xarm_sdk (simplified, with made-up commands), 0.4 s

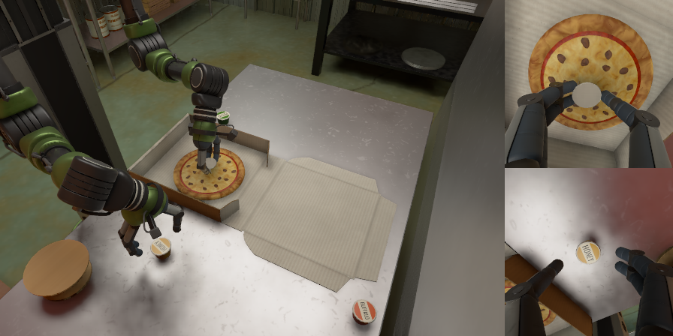R 563 -289 72, 0 0 -100, -49 -87 0, 76, tips 0 -47 145, 12 47 147, -12 46 146. L 521 -18 42, 0 0 -100, 26 -97 0, 33, tips 0 25 145, 12 -25 146, -12 -25 146. Base. Camera 939 -547 710, -32 61 -72, 88 47 0
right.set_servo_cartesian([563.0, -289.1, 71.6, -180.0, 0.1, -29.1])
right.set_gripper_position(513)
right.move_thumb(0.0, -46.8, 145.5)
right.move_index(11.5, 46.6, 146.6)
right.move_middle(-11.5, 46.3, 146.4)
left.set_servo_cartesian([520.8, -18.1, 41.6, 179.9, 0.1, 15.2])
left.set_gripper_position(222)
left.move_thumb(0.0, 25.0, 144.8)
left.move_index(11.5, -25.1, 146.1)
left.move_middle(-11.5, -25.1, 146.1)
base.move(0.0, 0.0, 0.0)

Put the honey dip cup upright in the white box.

right.set_servo_cartesian([562.4, -288.0, 40.7, -180.0, 0.1, -29.1])
right.set_gripper_position(428)
right.move_thumb(0.0, -39.8, 145.5)
right.move_index(11.5, 39.6, 146.5)
right.move_middle(-11.5, 39.3, 146.4)
left.set_servo_cartesian([521.4, -17.9, 38.7, 179.9, 0.1, 15.2])
left.set_gripper_position(119)
left.move_thumb(0.0, 16.8, 142.5)
left.move_index(11.5, -19.0, 144.7)
left.move_middle(-11.5, -18.8, 144.7)
